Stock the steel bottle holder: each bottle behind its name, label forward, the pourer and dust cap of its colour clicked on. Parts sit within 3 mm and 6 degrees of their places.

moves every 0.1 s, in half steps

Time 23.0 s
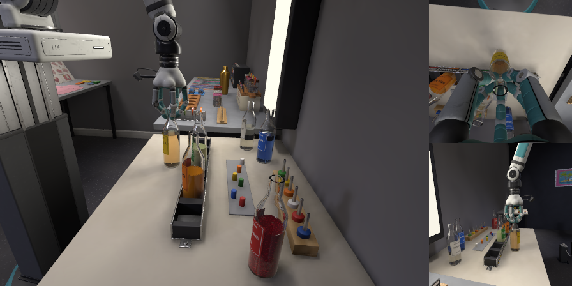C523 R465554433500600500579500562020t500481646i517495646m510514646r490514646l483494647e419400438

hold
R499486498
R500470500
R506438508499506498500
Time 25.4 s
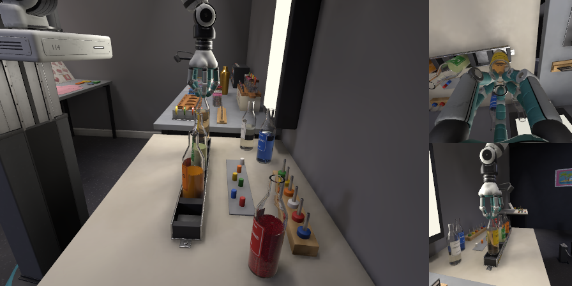C523 R491542464500600500590500543020t500481646i517494646m510514646r490514646l483494647e423403453

R497506499
R497506499
R497506499
R497506499
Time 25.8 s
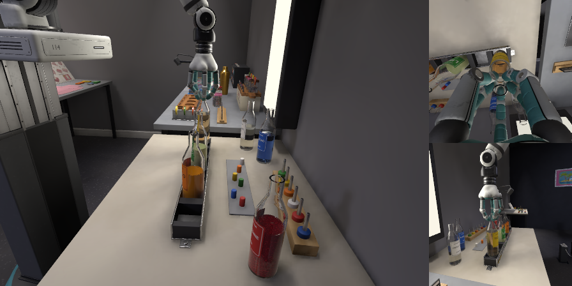C523 R491544464500600500590500543020t500481646i517494647m511514646r490514646l483494647e424405453

R497506499
R499506498i482504490m492489493
R498506496
R497506497
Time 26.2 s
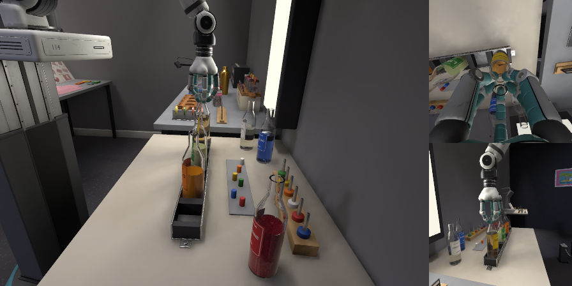C523 R491547464500600500590500543020t500481646i517494647m510514646r490514646l483495647e425406453

R497506497
R499506498
R499506498
R497506499
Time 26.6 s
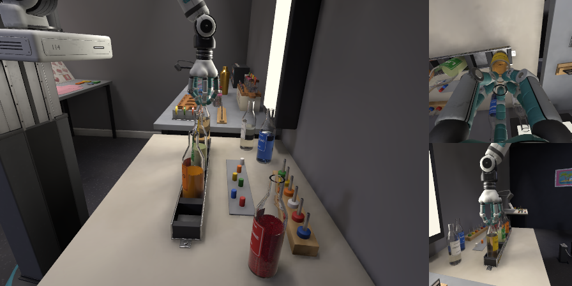C523 R491549464500600500590500543020t500481646i517494647m510514646r490514646l483495647e427408453

R497506499
R498506496
R498506496
R499506498
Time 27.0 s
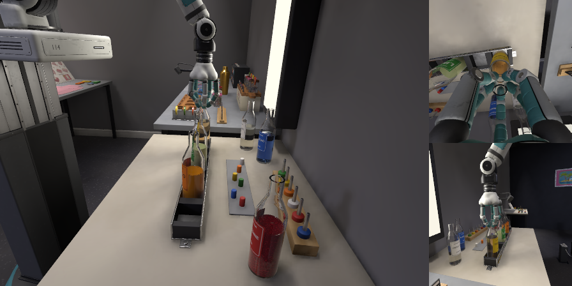C523 R491552464500600500590500543020t500481646i517494647m510514646r490514646l483495647e428409454

R497506499
R497502499
R497494499
hold
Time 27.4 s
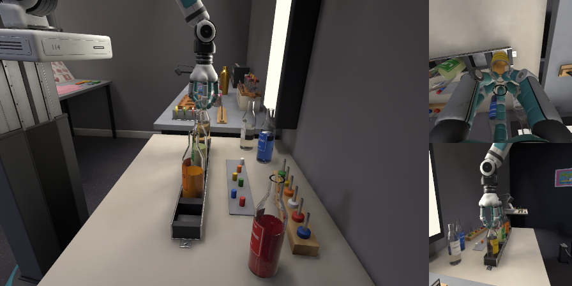C523 R491553464500600500590500543020t500481646i517494647m510514646r490514646l483495647e429410454

hold
hold
hold
Rt501511494i482505489m493489493r507485491
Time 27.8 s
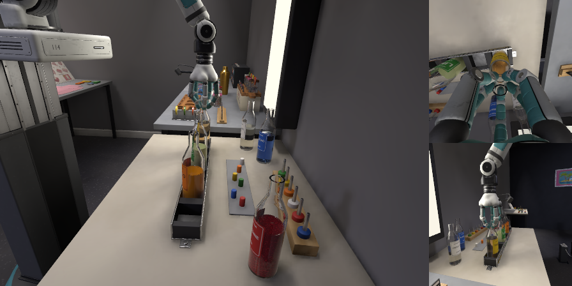C523 R491553464500600500590500543020t500481646i517494647m510514646r490514646l483495647e429410454

R497498497t501508496i486504493m495492496r506489494l515504492
R497496497t500503499i495501498m498497499r502496498l505502498
R497494499t500499500i501500500m500501500r500501500l499500500
R497492499
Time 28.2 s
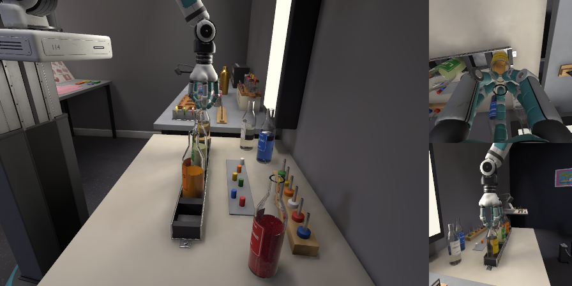C523 R491552464500600500590500543022t500480647i518494647m511515647r490515646l482494647e429410454

R497488499t500499499i501500499m500500499r500500499
R497482499i501499499m501500499r500500499l500500499
R499476498t500497500i503499500m502502500r498502500l498499500
R514456502500496500500t500493500i506498500m505506500r495506500l493497499
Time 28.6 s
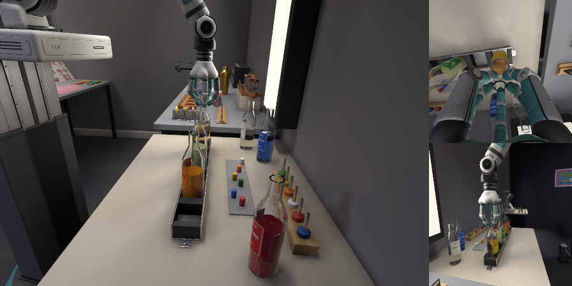C523 R491549464500600500590500543025t500478646i520493646m512516646r489517646l480494647e427408453

R536438508500494500500t500490500i509497500m506508500r493508500l488496499
R566444514500492500500t500490500i510497500m506509500r493509500
R585464518500492500500t500494500r495506501l493498500
R596484522500492500500
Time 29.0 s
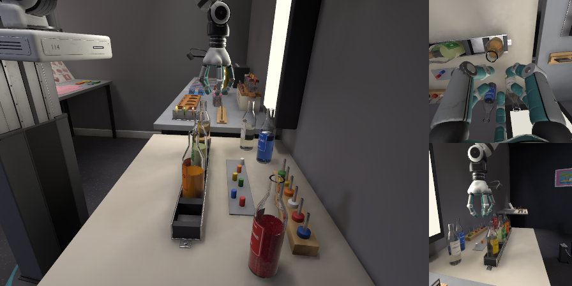C523 R505538467500600500588500548047t500467646i530490646m518525646r482525646l469490646e428409454

R598494521500492500500
R598500521500492500500
R595504520501492497500
R587510517501492497500
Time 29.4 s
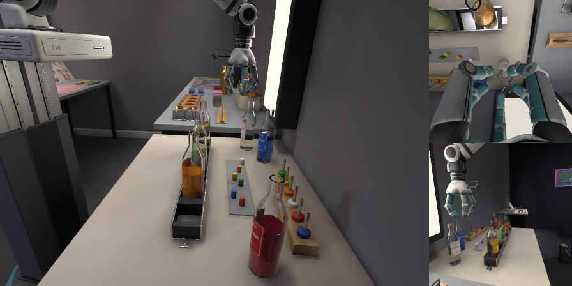C523 R528539473499600500584501554050t500467646i531490647m519526646r481526647l469490646e440426457

R573514515499494498500
R546514510499496498500
R519510502501498497500
R504502498
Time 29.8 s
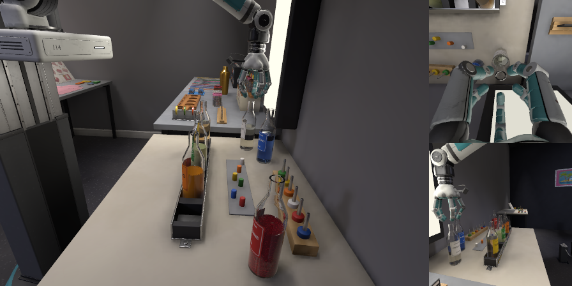C523 R539542475499600500583501557050t500467646i531490647m519527646r481526647l469490646e446440458

hold
hold
R497498499
R497500499t500501500i499501500m500499500r501498500l501500500
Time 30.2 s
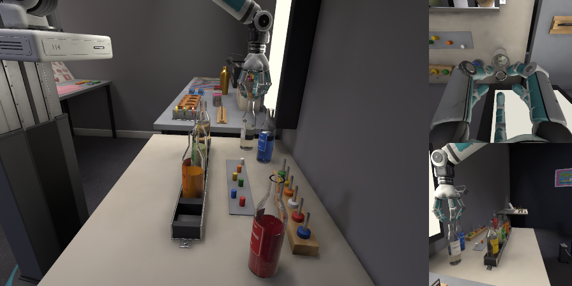C523 R539542475500600500583500556050t500467646i531490647m519527646r481526647l469490646e446440458

R497510499t500505500i495502500m498497500r503496500l504501500
R497524499r503496500
R497540499t500505500i495501500m498497500r503496500l504501500
R497548499t500505500i495501500m498497500r503496500l504501500
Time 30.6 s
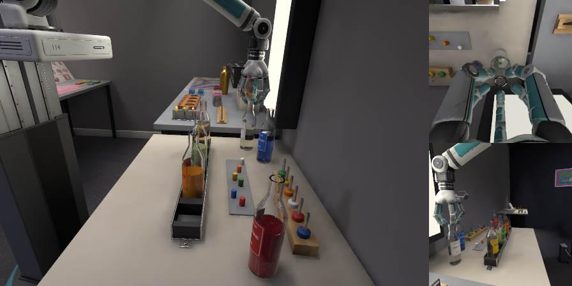C523 R539549475500600500583500556040t500472646i526491647m517524646r484522647l472491646e447443458

R497536499t500504500i495501500m498497500r503496500l504501500
R497516499t500505500i495502500m498497500r503496500l504501500
R497504499t500505500i495502500m498497500r503496500l504501500
Ri495502500m498497500r503496500l504502500
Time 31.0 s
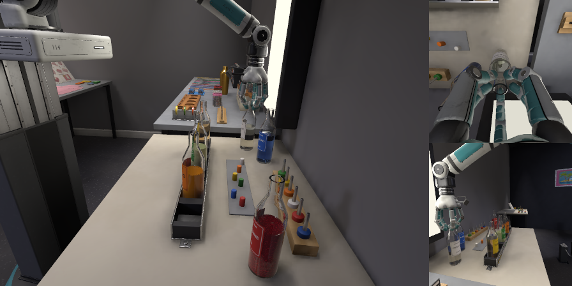C523 R539554476500600500583500556030t500478647i521493647m515520646r487518647l477492646e448447459

Ri495502500m498497500r503495500l504502500
Rt500499500i499500500m497497500r503495500l504502500
Rm497497500r503495499l504501500
R497498497m497496500r501499499l505501500
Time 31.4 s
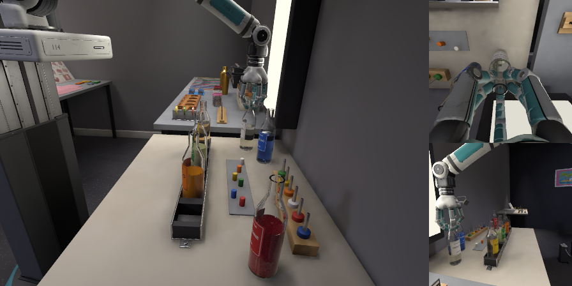C523 R539554476500600500583500556024t500477647i521493648m512517646r490513647l481494647e448447459

Rm498496500l505501500
Rm498496500l502501500
Rm497496500l499500500
Rt500504498i493502497m497497498r503496498l505502497
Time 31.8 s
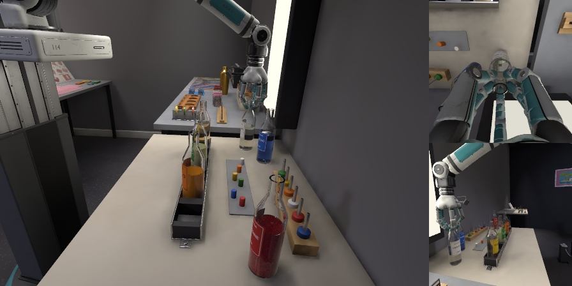C523 R539553475500600500583500556022t500477647i521493648m510514647r490514646l482494647e448447459

Rt500508496i487505493m494492494r507491494l512504493
Rt500511495i484506491m492489491r509488492l516505491
Rm493488492
hold
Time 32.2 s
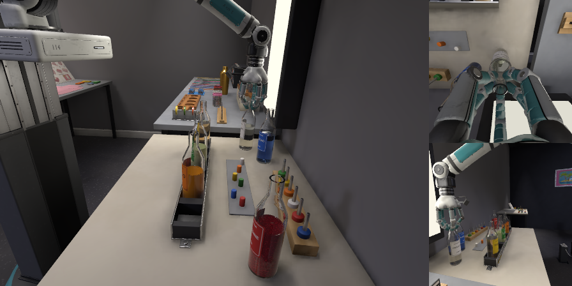C523 R539554475500600500583500556019t500479646i520494647m509514646r491512646l484495646e448447459

hold
Rt500507497i487504494m495491495r506492495l512504494
R497494499
R497486499
R493476494
